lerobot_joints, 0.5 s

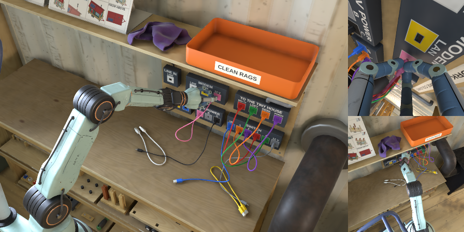R joints 12 30 89 54 -23 -40, 723 -239 287, 79 -50 -34, 26 -22 94, 3, tips 0 -13 145, 3 2 141, -10 7 145. Torso joints 283. Base. Camera -348 -690 1298, 61 37 -70, 51 -86 0
{"j1.pos": 11.9, "j2.pos": 30.0, "j3.pos": 88.7, "j4.pos": 54.0, "j5.pos": -23.5, "j6.pos": -40.0, "grip.pos": 2, "thumb_x.pos": 0.0, "thumb_y.pos": -12.7, "thumb_z.pos": 145.2, "index_x.pos": 2.9, "index_y.pos": 2.0, "index_z.pos": 141.0, "middle_x.pos": -10.1, "middle_y.pos": 7.5, "middle_z.pos": 144.6, "t1.pos": 283.2, "forward.pos": 0.0, "left.pos": 0.0, "turn_left.pos": 0.0}

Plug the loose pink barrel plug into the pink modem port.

{"j1.pos": 12.0, "j2.pos": 30.6, "j3.pos": 88.0, "j4.pos": 54.2, "j5.pos": -23.3, "j6.pos": -40.1, "grip.pos": 5, "thumb_x.pos": 0.0, "thumb_y.pos": -15.6, "thumb_z.pos": 145.5, "index_x.pos": 5.3, "index_y.pos": 3.6, "index_z.pos": 141.3, "middle_x.pos": -12.6, "middle_y.pos": 8.7, "middle_z.pos": 145.0, "t1.pos": 283.2, "forward.pos": -0.1, "left.pos": 0.1, "turn_left.pos": 0.0}
